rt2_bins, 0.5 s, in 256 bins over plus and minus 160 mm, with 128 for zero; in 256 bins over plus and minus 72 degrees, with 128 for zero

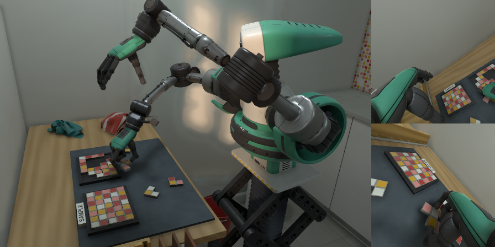R 474 -221 50, -3 6 -100, 92 40 -1, 27, tips 16 19 107, 16 76 108, 7 45 63, -10 43 56, -22 42 51. L 489 -87 407, 0 0 -100, -100 0 0, 96, tips 15 12 123, 21 -106 124, 4 -106 125, -13 -107 122, -28 -104 102. Base. Camera 652 770 648, -36 -85 -39, -92 38 2

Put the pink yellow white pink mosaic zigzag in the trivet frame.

0 163 53 123 128 128 95 224 128 128 128 128 128 128 128 128 128 128 128 128 128 128 128 128 128 128 128 128 128 0 128 128 128 128 128 128 128 128 128 128 128 128 128 128 128 128 128 128
